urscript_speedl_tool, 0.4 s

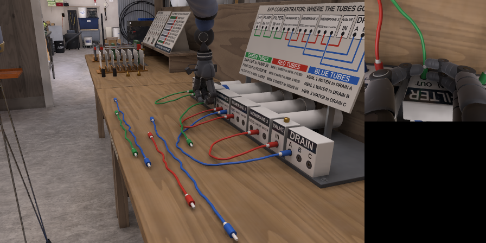R 95 352 1266, 4 100 1, -36 0 93, 3, tips 0 -15 159, 15 8 162, -15 13 161. Base. Camera 391, 0 32 95, 100 0 0

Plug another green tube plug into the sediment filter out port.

speedl(in_tool([0.000, 0.000, 0.000, 0.01, 0.00, 0.01]), a=5)
rq_move(222)
set_thumb([0.000, -0.055, 0.022])
set_index([0.000, 0.064, 0.015])
set_middle([0.000, 0.052, 0.014])
set_base([0.000, 0.000, 0.000])
